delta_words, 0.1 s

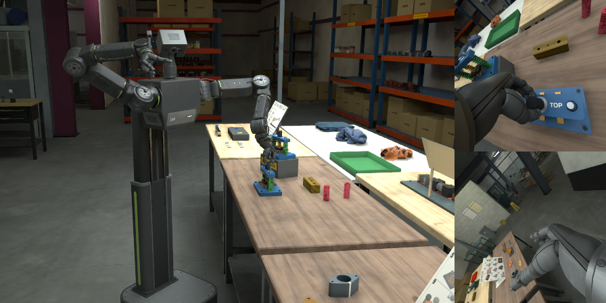R -246 73 1690, 84 23 -49, -55 30 -78, 81, tips 13 -10 103, 18 89 104, 3 90 105, -11 90 102, -24 88 86. L 203 571 2160, -16 98 -14, -72 -21 -66, 22, tips 13 -21 104, 20 -56 106, 5 -56 106, -8 -33 56, -18 -33 50. Base. Camera 714, 0 23 97, 100 0 0

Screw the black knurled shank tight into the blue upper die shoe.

R right 0 L down 1 near 1 cw 34 close 15t500493499i500503499m500505498r500500499l500500500
